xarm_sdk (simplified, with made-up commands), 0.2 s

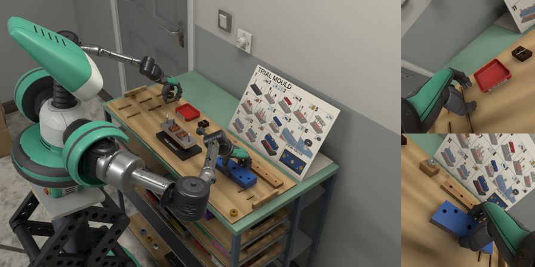R 528 -271 37, 0 -4 -100, 100 4 -1, 52, tips 15 13 124, 21 80 125, 4 81 125, -13 81 121, -28 79 109. L 589 221 68, 0 0 -100, -100 1 0, 38, tips 15 -20 125, 24 -73 125, 6 -73 125, -10 -40 66, -22 -39 59. Base. Camera -306 -1141 1121, 49 63 -61, 79 -61 0
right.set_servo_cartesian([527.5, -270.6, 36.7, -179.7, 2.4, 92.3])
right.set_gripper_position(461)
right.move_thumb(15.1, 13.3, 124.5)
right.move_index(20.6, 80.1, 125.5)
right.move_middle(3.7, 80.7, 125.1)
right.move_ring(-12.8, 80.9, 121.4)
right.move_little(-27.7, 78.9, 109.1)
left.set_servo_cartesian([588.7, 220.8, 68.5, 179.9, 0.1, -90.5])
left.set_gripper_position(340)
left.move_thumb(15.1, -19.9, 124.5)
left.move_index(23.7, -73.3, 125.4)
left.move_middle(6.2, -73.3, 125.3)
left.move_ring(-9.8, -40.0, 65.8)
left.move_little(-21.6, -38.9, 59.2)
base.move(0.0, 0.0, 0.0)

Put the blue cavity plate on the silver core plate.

right.set_servo_cartesian([527.6, -269.2, 46.8, -179.8, 2.4, 92.1])
right.set_gripper_position(329)
right.move_thumb(18.0, 46.1, 116.4)
right.move_index(20.2, 61.4, 122.6)
right.move_middle(4.0, 71.1, 123.3)
right.move_ring(-12.5, 76.6, 120.8)
right.move_little(-27.5, 77.3, 109.2)
left.set_servo_cartesian([588.8, 220.9, 68.4, 179.8, 0.1, -90.5])
left.set_gripper_position(338)
left.move_thumb(15.0, -20.2, 124.5)
left.move_index(23.7, -73.4, 124.6)
left.move_middle(5.7, -73.1, 125.3)
left.move_ring(-9.8, -39.9, 65.8)
left.move_little(-21.2, -38.9, 58.4)
